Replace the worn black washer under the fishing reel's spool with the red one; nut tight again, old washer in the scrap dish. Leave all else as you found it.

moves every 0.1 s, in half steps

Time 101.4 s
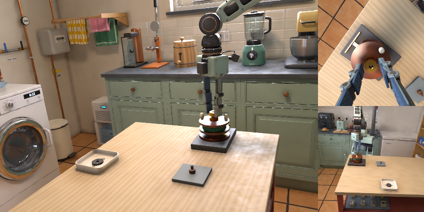C517 R541577480500600500556500417038e616469452

R500500500503390501500
R500500500500390500500
R500500500500390500500
R498502501500392500500
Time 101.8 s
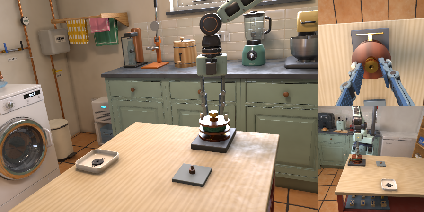C517 R541577480500600500599500487038e618471458

R500502500500390500500
R500500500501390502500
R500500500501390502500
R500500500500392500500
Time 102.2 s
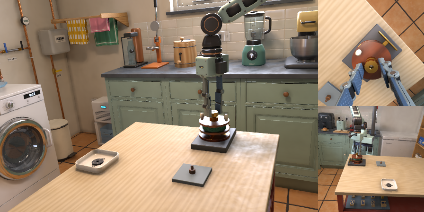C517 R541577480500600500576500565038e621473464

R500500500500396500500
R500500500500416500500
R500500500501444502479
R500500500500482500500
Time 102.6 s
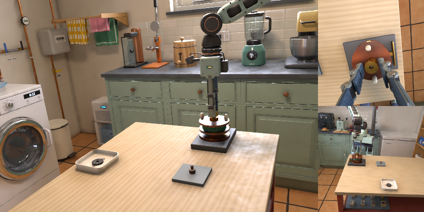C517 R541577480500600500532500595032e622476469

R502500499500520500500
R500500500500562500500
R500500500500596500500
R500500500499608498500
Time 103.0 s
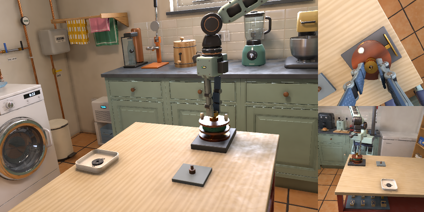C517 R541577480500600500576500565029e621474466

R499500498499610498500
R499500498500610500500
R499500498500610500500
R499500498500608500500
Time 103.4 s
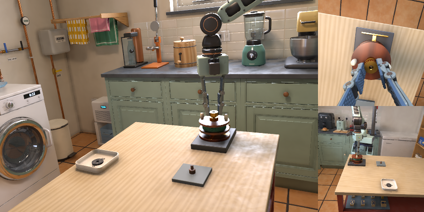C517 R541577481500600500599500488029e619471459

R499500498498608501500
R499500498498608501500
R497500499500612500500
R497500499499610498500
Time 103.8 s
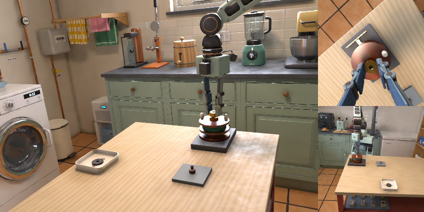C517 R541577481500600500558500418029e616469453

R497500499497610499500
R497500499498610501500
R497500499498610501500
R497500499498608501500
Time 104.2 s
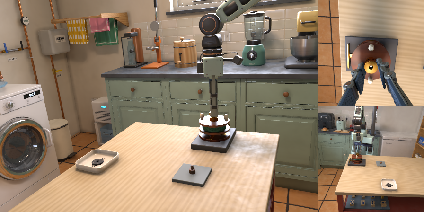C517 R542577480500600500478500402029e614469448

R497500499498608501500
R497500499498612501500
R498500501498612501500
R498500501498610501500
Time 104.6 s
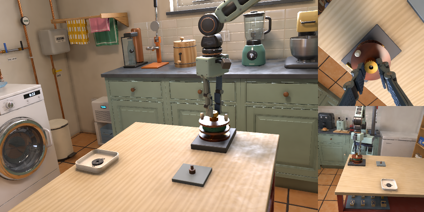C517 R541577480500600500413501451029e611468442

R498500501498610501500
R498500501498610501500
R498502501498610501500
R498502501500610500500
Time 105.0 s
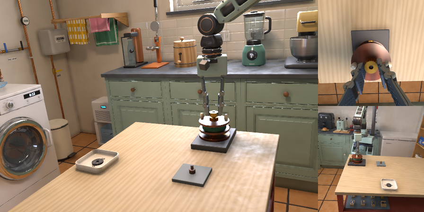C517 R541577480500600500405500531029e608469438

R500502500500608500500
R500502500500592500500
R500502500500576500500
R500502500500570500500
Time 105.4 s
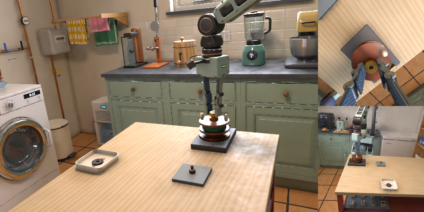C517 R541577480500600500444500583029e605470433

R500502500499568498500
R500502500499566498500
R500502500500568500500
R503502501500568500500
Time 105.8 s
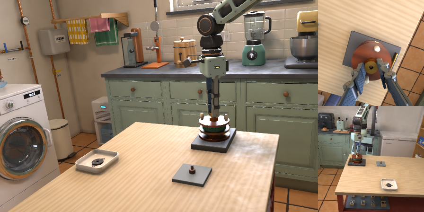C517 R541577481500600500492500600029e603471430

R502502499500566500500
R500502500500550500500
R500500500500492500500
hold
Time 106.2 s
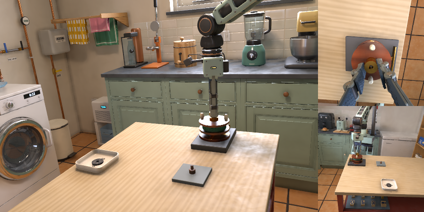C517 R541577481500600500507500600028e602472428

hold
hold
hold
R500500500500498500511
hold
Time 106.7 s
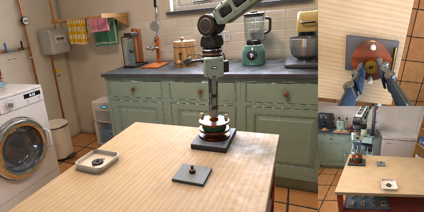C517 R541577481500600500506500600033e603471428

hold
hold
R500498500
R500480500
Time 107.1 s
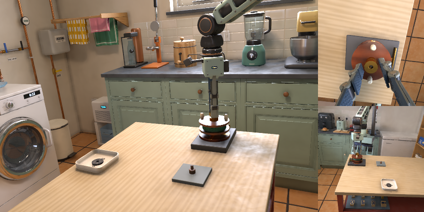C517 R541577481500600500506500600039e603471428

R500458500500500500540
R503436498
R510422494
R529416486
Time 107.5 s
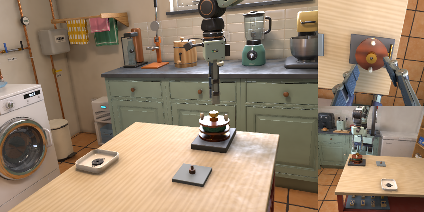C517 R543562480500600500506500600067e607467427

R547418477
R548438475
R536460479
R522482490
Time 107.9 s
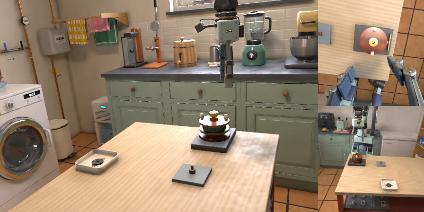C517 R552550475499600500506500600079e619458423

hold
hold
hold
R489514504500500500463
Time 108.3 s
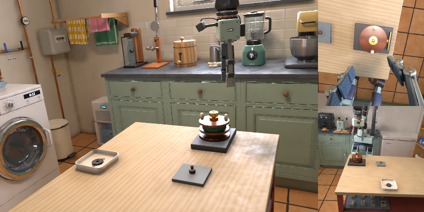C517 R552550475500600500506500600079e620458423

R478530510
R468552516
R461564520
R463570519
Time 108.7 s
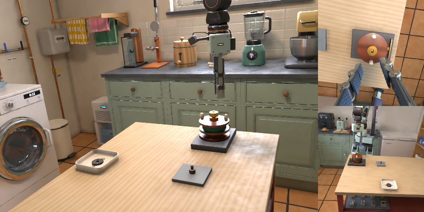C517 R545562479500600500506500600042e612464425

R468570516
R481558511
R491546505
R498536501
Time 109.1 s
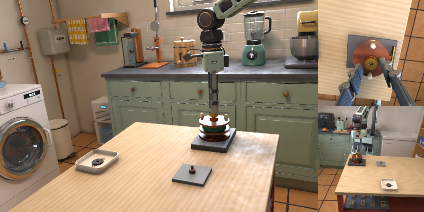C517 R541574481500600500506500600042e604470428

R499526498
R500514500
R500504500
hold
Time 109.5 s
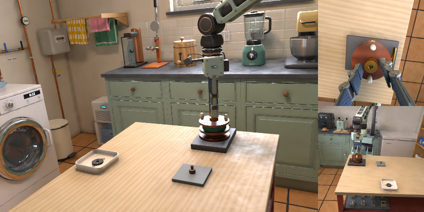C517 R541577481500600500506500600042e603471428

R502500499500500500476
hold
R500500500
hold
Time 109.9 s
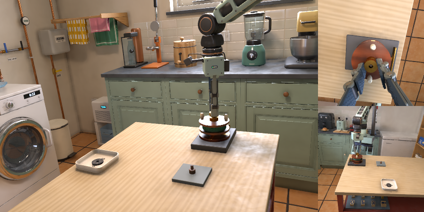C517 R542577481500600500506500600028e603471428

hold
hold
hold
R499500498500504500500
R497500499500508500500
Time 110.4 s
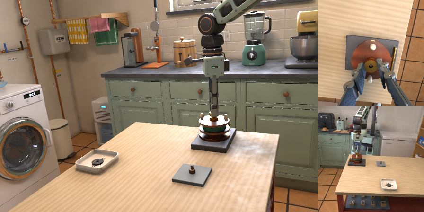C517 R542577481500600500507500600028e603471428

R499500498500518500500
R500500500500526500500
R500500500500530500500
R500500500500526500500
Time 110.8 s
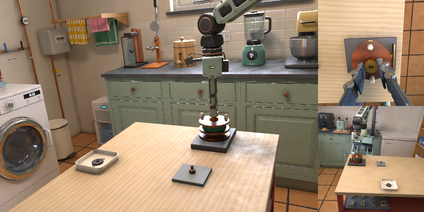C517 R541577481500600501523499597029e602472427

R500500500500516500500
hold
hold
R500500500500514500500
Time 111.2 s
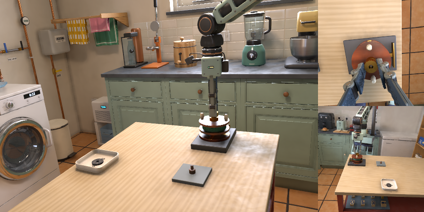C517 R541577481500600501528499596029e602472427

R500500500500524500500
R500500500500518500500
hold
hold
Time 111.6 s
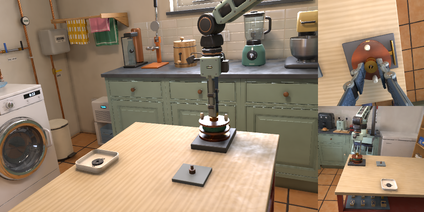C517 R541577481500600501537499593029e602472426

R500500500500502500510
hold
hold
hold
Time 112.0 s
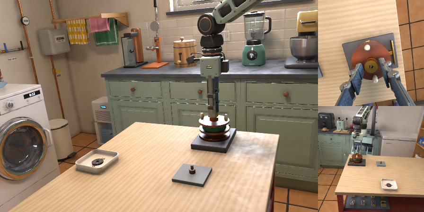C517 R541577481500600501538499593039e602472426

R500496500
R500478500
R502456499500500500540
R505434497500500500540
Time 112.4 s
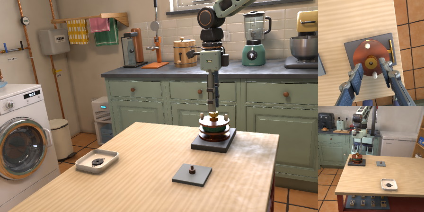C517 R542570480500600501538499592045e603471425

R512420493500498500539
R530414485
R547422477499500498500
R548440475
